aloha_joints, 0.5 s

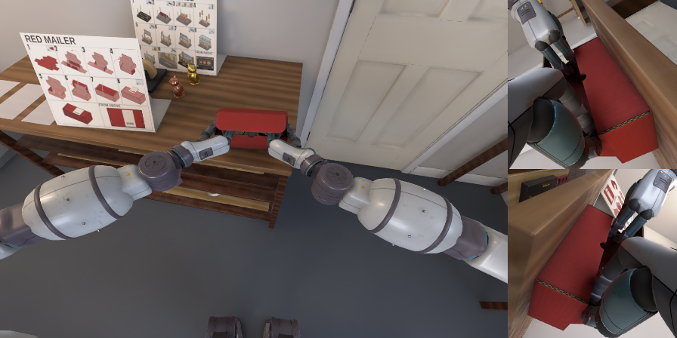R joints 57 52 -62 125 -38 -31 1, 684 -82 868, 99 -7 -8, 7 100 4, 0, tips 22 46 153, 30 62 154, 6 65 153. L joints 55 58 -57 123 -43 -17 11, 694 127 870, 99 -4 -10, 4 100 -4, 0, tips 20 -46 152, 27 -63 154, 6 -64 153. Torso joints 407. Base. Camera 214 2 1344, 54 2 -84, 3 -100 0
[0.968, 1.020, -0.996, 2.146, -0.753, -0.299, 0.195, 0.00, 0.020, -0.046, 0.152, 0.027, -0.063, 0.154, 0.006, -0.064, 0.153, 0.999, 0.908, -1.080, 2.187, -0.664, -0.537, 0.020, 0.00, 0.022, 0.046, 0.153, 0.030, 0.062, 0.154, 0.006, 0.065, 0.153, 0.407, 0.000, 0.000, 0.000]

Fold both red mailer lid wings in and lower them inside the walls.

[0.964, 1.015, -0.994, 2.142, -0.761, -0.308, 0.189, 0.00, 0.024, -0.070, 0.143, 0.029, -0.047, 0.147, 0.006, -0.060, 0.151, 0.997, 0.907, -1.077, 2.186, -0.667, -0.535, 0.020, 0.00, 0.026, 0.071, 0.143, 0.028, 0.050, 0.149, 0.007, 0.062, 0.152, 0.406, 0.000, 0.000, 0.000]
